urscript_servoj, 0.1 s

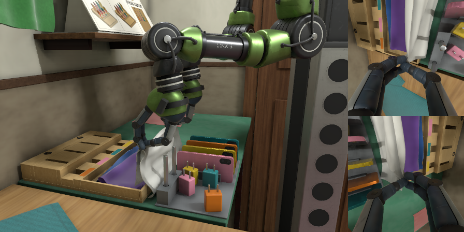R joints -58 8 86 12 -97 71, 350 139 130, 45 -10 -89, 86 -19 46, 0, tips 0 -5 141, 12 4 144, -12 3 144. L joints 24 -14 109 -7 -104 -37, 383 331 129, 45 -10 -89, -87 18 -46, 0, tips 0 -3 139, 12 -7 144, -12 -5 143. Torso joints 803. Base. Camera 251 915 350, 11 -96 -25, -99 -11 -1
servoj([-1.0132, 0.1352, 1.4940, 0.2047, -1.6941, 1.2474]) # right
rq_move(255) # right
set_thumb([0.000, -0.005, 0.141]) # right
set_index([0.012, 0.004, 0.144]) # right
set_middle([-0.012, 0.003, 0.144]) # right
servoj([0.4246, -0.2531, 1.8986, -0.1299, -1.8179, -0.6522]) # left
rq_move(255) # left
set_thumb([0.000, -0.003, 0.139]) # left
set_index([0.012, -0.007, 0.144]) # left
set_middle([-0.012, -0.005, 0.143]) # left
set_torso([0.803])
set_base([0.000, 0.000, 0.0000])

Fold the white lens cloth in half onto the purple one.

servoj([-0.9808, 0.1498, 1.4422, 0.2119, -1.6655, 1.2093]) # right
set_thumb([0.000, 0.011, 0.132]) # right
set_index([0.012, -0.008, 0.137]) # right
set_middle([-0.012, -0.011, 0.137]) # right
servoj([0.3915, -0.2175, 1.8372, -0.1304, -1.8033, -0.6172]) # left
set_thumb([0.000, -0.015, 0.132]) # left
set_index([0.012, 0.008, 0.137]) # left
set_middle([-0.012, 0.007, 0.137]) # left
set_base([0.000, 0.000, -0.0001])
